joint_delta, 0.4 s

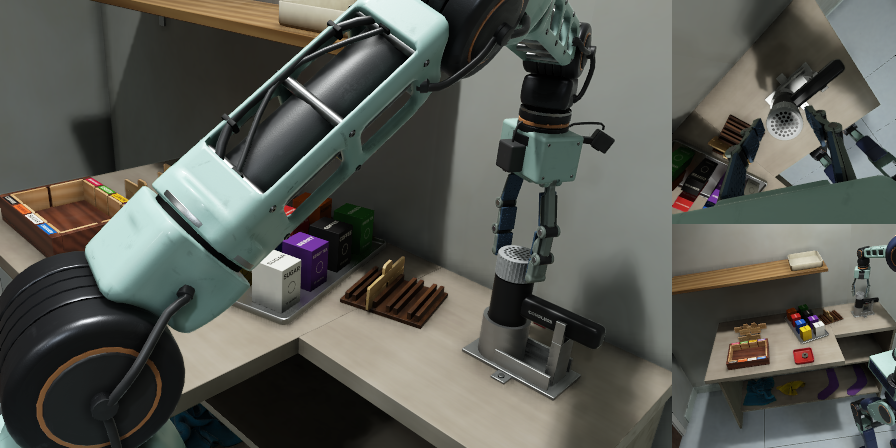R joints 25 48 33 66 -25 73 -138, 642 -82 166, 0 0 -100, -59 -81 0, 73. Torso joints 321. Base. Camera -168 -334 556, 75 52 -41, 59 -81 5

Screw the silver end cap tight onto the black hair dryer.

R514507528500478505363500 B500500500
